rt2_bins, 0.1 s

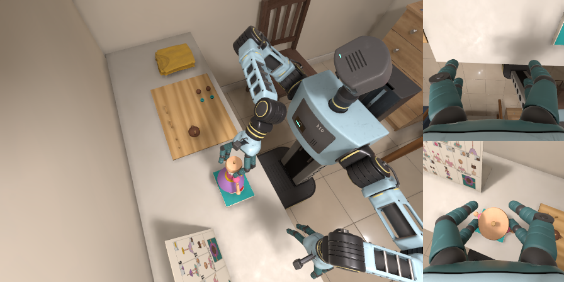R 490 43 298, 58 22 -78, 35 -94 0, 50, tips 19 -33 131, 19 33 131, -19 34 131, -19 -34 131. L 377 362 211, 0 0 -100, 0 -100 0, 112, tips 19 66 131, 19 -66 131, -19 -66 131, -19 66 131. Base. Camera 635 244 945, -16 -43 -89, -92 39 -2

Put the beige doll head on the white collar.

0 128 128 126 128 128 128 141 128 128 128 128 128 128 128 128 128 128 128 128 128 128 128 128 128 128 0 128 128 128 128 128 128 128 128 128 128 128 128 128 128 128
